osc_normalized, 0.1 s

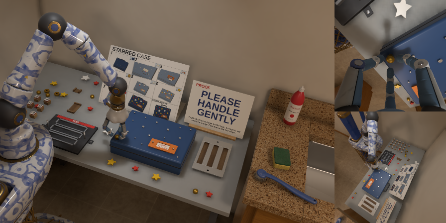R 326 -302 110, 0 1 -100, 43 -90 0, 32, tips 0 -24 147, 21 12 147, -20 12 146. Base. Camera -786 -723 1215, 76 15 -63, 26 -96 9

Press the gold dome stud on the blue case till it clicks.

[-0.039, 0.004, 0.008, 0.000, 0.000, 0.000, 0.55, 0.000, 0.000, 0.000, 0.000, 0.000, 0.000, 0.000, 0.000, 0.000, 0.000, 0.000, 0.000]
